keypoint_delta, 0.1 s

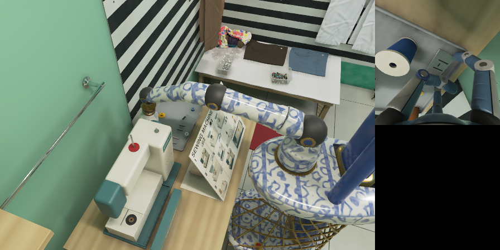R -192 1085 862, -8 100 4, -90 -9 43, 63, tips 0 28 102, 39 22 146, -39 23 147. Base. Camera 1102, 0 77 64, 100 1 0

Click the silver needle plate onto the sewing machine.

R500500500496499502504500498t500500500i500500500m501499499 B500500500
